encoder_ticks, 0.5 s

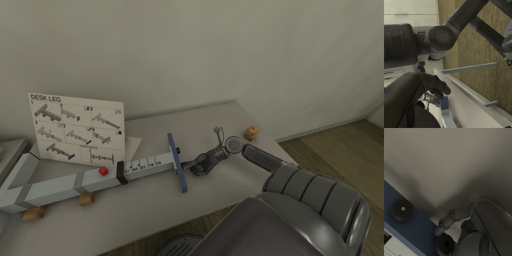R joints -24 50 10 121 94 -58 108, 328 -223 59, 32 95 2, 13 -2 -99, 7, tips -3 32 125, 32 62 126, 7 44 70, -10 42 62, -22 41 57. L joints -49 60 60 111 -46 104 31, 215 391 174, 49 -57 -66, 77 64 1, 81, tips 15 2 124, 23 -94 125, 6 -95 125, -10 -41 66, -22 -40 59. Torso joints 285. Base. Head -37 42. Camera 77 -50 579, 56 -45 -70, -61 -79 3
1773,2615,2157,3420,3123,1389,3282,7,-3,32,125,32,62,126,7,44,70,-10,42,62,-22,41,57,1490,2730,2735,3315,1525,3232,2403,81,15,2,124,23,-94,125,6,-95,125,-10,-41,66,-22,-40,59,285,0,0,2048,1623,2530

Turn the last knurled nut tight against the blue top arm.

1773,2615,2157,3420,3123,1389,3282,0,9,39,124,24,54,123,7,44,70,-10,42,62,-22,41,57,1490,2730,2735,3315,1525,3232,2403,82,15,2,124,23,-95,125,6,-96,125,-10,-41,66,-21,-40,58,285,0,0,2048,1623,2530
